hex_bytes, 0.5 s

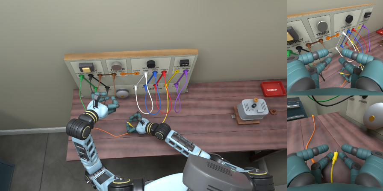R -86 1165 434, -82 42 38, 42 0 91, 25, tips 19 -21 109, 19 21 110, -19 18 134, -19 -11 132. L -146 857 435, 41 43 81, 89 0 -45, 25, tips 19 20 109, 19 -21 109, -19 -17 131, -19 17 131. Base. Camera 1996, 0 89 46, 100 0 0

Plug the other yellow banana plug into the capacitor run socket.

8077FE7FD800800800C658008008008008008008007387C0800800800800800800800800800C62800800800800800800800800800800800800800800800
